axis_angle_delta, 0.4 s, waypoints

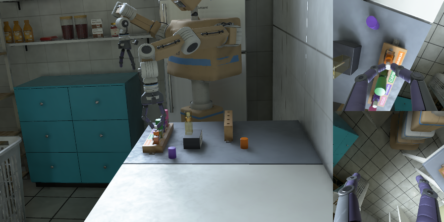R 308 -270 271, 0 0 -100, 0 100 0, 126, tips 0 -74 146, 0 74 147. L 532 330 108, -2 2 -100, 90 -43 -2, 8, tips 0 12 146, 0 -13 147. Base. Camera 1321 1584 581, -54 -80 -27, -81 58 -7

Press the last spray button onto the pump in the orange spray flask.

right position: 0.0 0.0 0.0; thumb: 0.0 0.0 0.0; index: 0.0 0.0 0.0
left position: -0.1 0.0 -1.1; rotation: 0.39 0.92 0.04 0.1; gripper: 0.0; thumb: 0.0 -1.4 -0.7; index: 0.0 2.3 -1.1
base: 0.0 0.0 0.0
